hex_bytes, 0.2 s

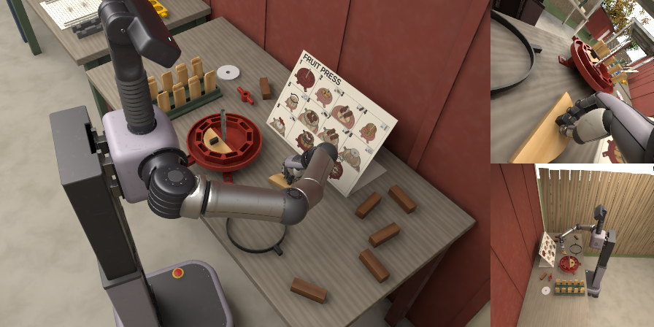R 151 1207 951, 0 100 -1, -79 1 62, 7, tips 12 29 105, 20 48 106, 5 48 105, -9 35 49. Base. Camera 1245, 0 77 64, 100 0 0

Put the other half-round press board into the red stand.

7CF83165A7FB803839FFF80080080080080080080080080080080A7EB800800800
